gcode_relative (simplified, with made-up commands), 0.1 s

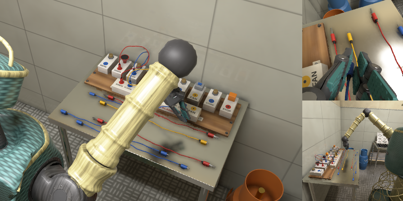R 724 -328 965, -5 -59 -80, -86 44 -27, 12. Base. Camera -319 -665 2198, 62 30 -72, 47 -88 4

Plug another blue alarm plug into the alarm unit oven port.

G91 G1 X-0.7 Y6.5 Z1.4 A6.2 B-3.6 C-4.1 S0.0
